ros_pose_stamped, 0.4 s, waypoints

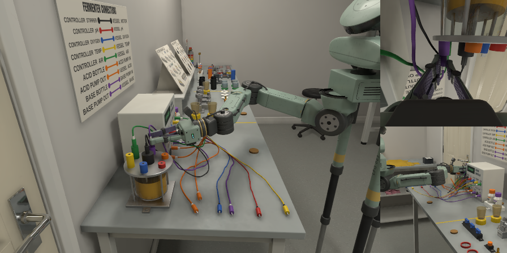R 885 213 177, 94 33 -11, -34 94 -3, 13. Base. Camera 692 969 528, 9 -92 -37, -100 -8 -4
pose: {position: {x: 0.8853, y: 0.2134, z: 0.1765}, orientation: {x: -0.137, y: 0.733, z: 0.104, w: 0.658}}
gripper: {position: 0.0128}
base: {forward: 0.0000, left: 0.0000, turn_left: 0.000}

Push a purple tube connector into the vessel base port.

pose: {position: {x: 0.8853, y: 0.2134, z: 0.1765}, orientation: {x: -0.138, y: 0.737, z: 0.103, w: 0.654}}
gripper: {position: 0.0240}
base: {forward: -0.0001, left: 0.0000, turn_left: 0.000}
